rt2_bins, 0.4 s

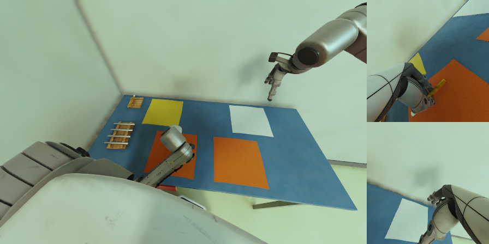R 670 -127 464, 0 0 -100, 100 0 0, 104, tips 9 -10 133, 25 112 135, 7 113 135, -11 113 131. L 420 209 181, -5 14 -99, -96 -29 0, 7, tips 16 -35 134, 24 -58 135, 7 -58 135, -11 -54 131. Base. Head 24 52. Camera 124 30 792, 56 25 -79, 41 -91 0

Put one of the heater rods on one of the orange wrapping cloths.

0 128 128 128 128 128 128 0 128 128 128 128 128 128 128 128 128 128 128 128 132 128 114 134 130 112 255 128 128 128 128 128 128 128 128 128 128 128 128 128 128 128 128 128
